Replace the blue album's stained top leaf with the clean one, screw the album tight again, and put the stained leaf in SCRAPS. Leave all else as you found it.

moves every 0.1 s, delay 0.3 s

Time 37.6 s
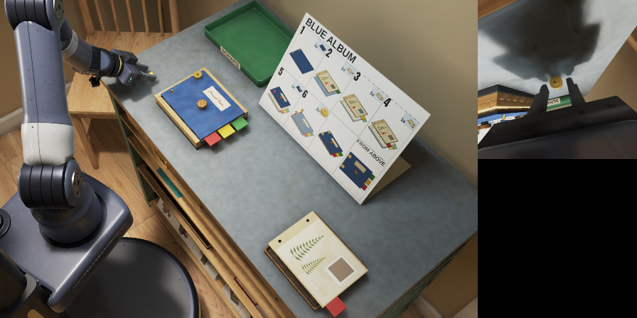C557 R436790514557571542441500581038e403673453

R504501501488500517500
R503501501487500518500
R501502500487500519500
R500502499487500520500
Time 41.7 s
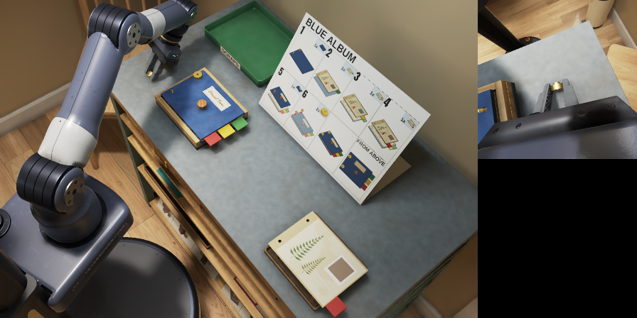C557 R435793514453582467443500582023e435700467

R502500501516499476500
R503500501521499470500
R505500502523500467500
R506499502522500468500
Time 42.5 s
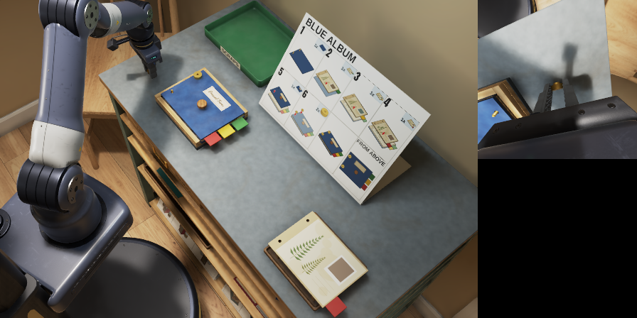C557 R437791514506600505443500582023e418674452

R498502500508500490500
R498505498504500496500
R500508497
R500509498
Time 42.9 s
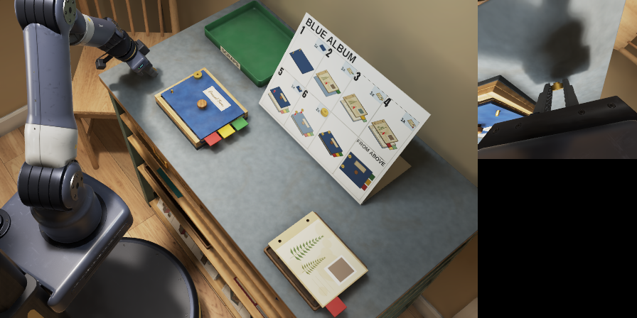C557 R438790515538588527441501581023e410670450

R501506499
R500502499
hold
hold
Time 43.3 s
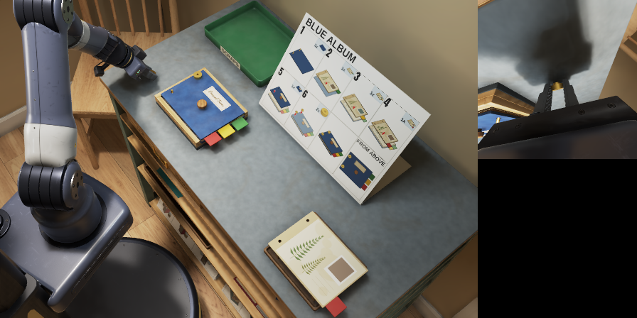C557 R437794515541586530441500581023e409672452

R501499499500500500514
hold
hold
hold
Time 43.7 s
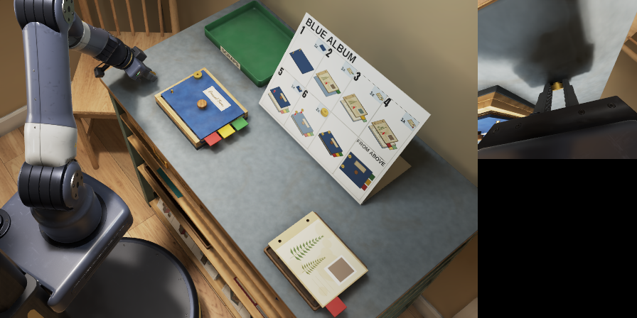C557 R437794515541586530441500581023e409672452

hold
hold
R500492499
R500484499
R500482499502504502500
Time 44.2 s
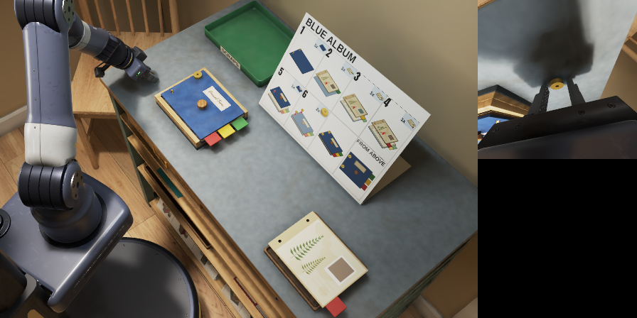C557 R437794515541586530441500581037e409672452

R500484499505510504500
R501484499509522509500
R501485498513533514500
R502485498516542518500
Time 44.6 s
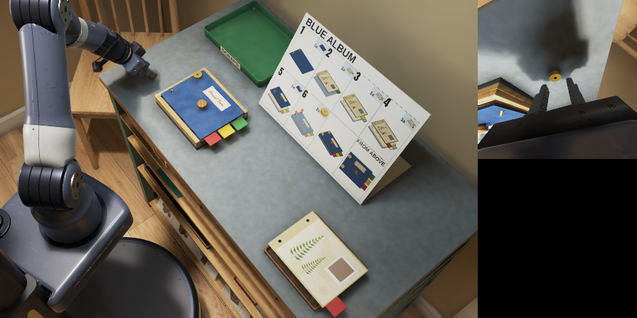C557 R437788515541586530445497583037e408669449

R503486497517546519500
R507488497516548518500
R510490496515549518500
R512492496515550518500
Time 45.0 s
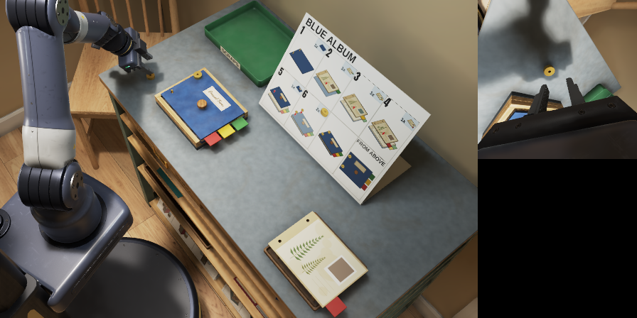C557 R437782515537589527498472596037e409666444

R513495495515550517500
R514499495514549516500
R514500495513550515500
R514500495511551515500
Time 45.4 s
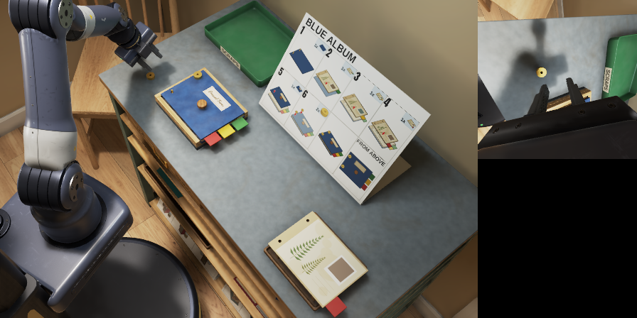C557 R442778513531592522569462561037e412664441

R514500495511551515500
R514500495510552514500
R514499494509552513500
R514499495508552512500
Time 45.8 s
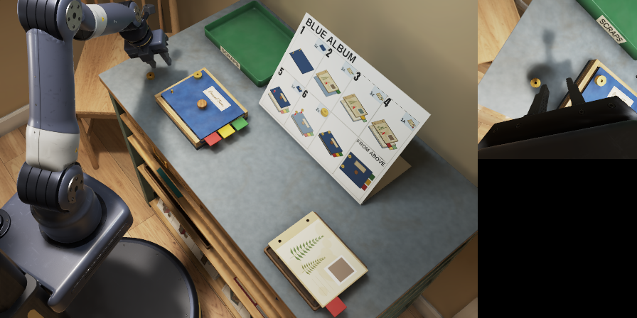C557 R448778512525595518597477488037e416665441

R514500495508552512500
R514500495507553512500
R514500495506553511500
R514500495505553510500
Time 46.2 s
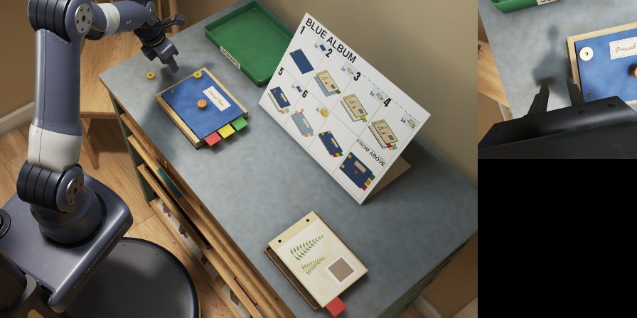C557 R454778510519597513561499421037e420666442

R513500495504553509500
R513499494503554508500
R514499495502554508500
R514499495502554508500
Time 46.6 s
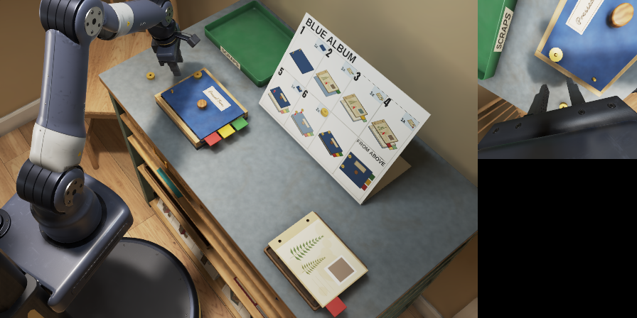C557 R460779508512599509484510402037e425668442

R514500495501554507500
R514500494500552506500
R513500495499548505500
R513499495498536503500
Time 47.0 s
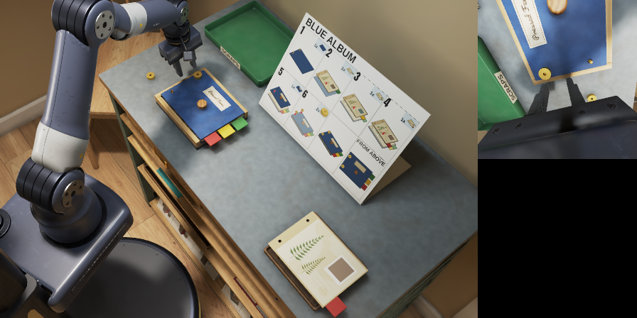C557 R466779506505600504417507445037e430670443

R512499496499522502500
R507499497500510501500
R502500498500503500500
hold
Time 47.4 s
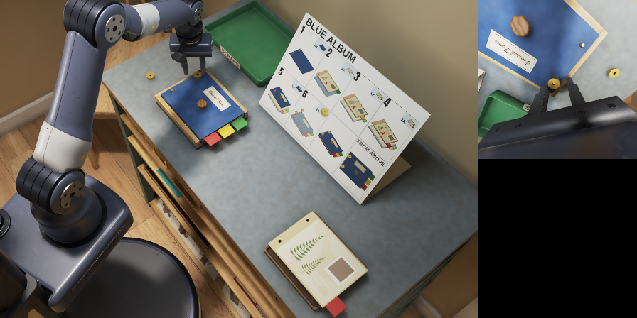C557 R471779505501600500400501504037e434673444

hold
hold
hold
hold
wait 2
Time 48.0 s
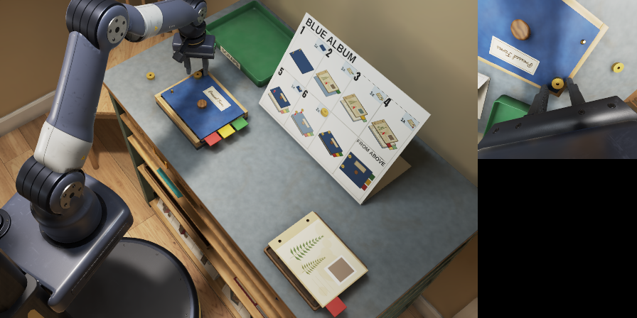C557 R473779504500600500400500509037e436673444

hold
R500504499500500500495
R500509500
R500510500
R500508500
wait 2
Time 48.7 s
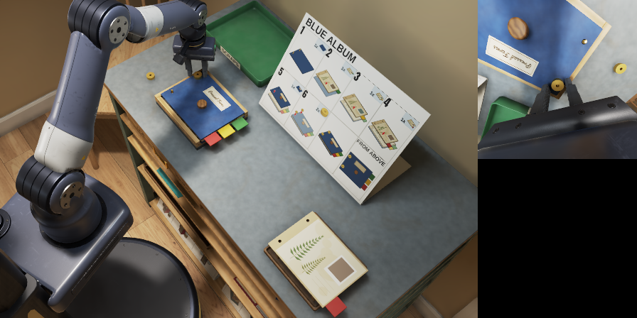C557 R473782504500600500400500509032e436674445

R499499499500500500480
hold
hold
hold
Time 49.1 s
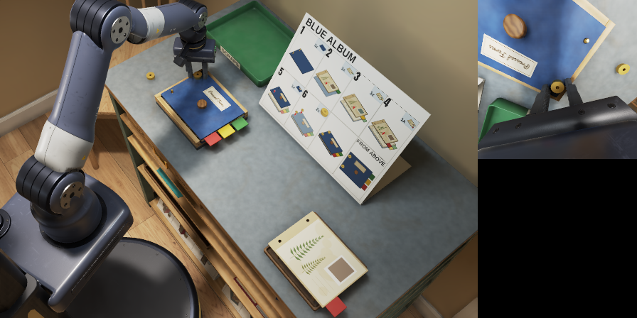C557 R473783505500600500400500509032e437675446

hold
hold
R500500499500476500500
R500499499500451500500
R500499499500441500500
